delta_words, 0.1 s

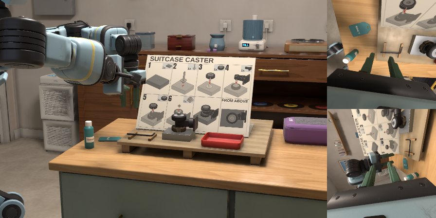R -121 228 1377, 27 33 91, 0 94 -34, 34. L -121 336 1536, 0 100 0, 90 0 -43, 40. Base. Camera 1154, 0 23 97, 100 1 0

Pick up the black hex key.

R right 4 down 15 near 11 tipnear 5 cw 1 tipright 3 L right 8 down 5 near 9 ccw 2 B500500500
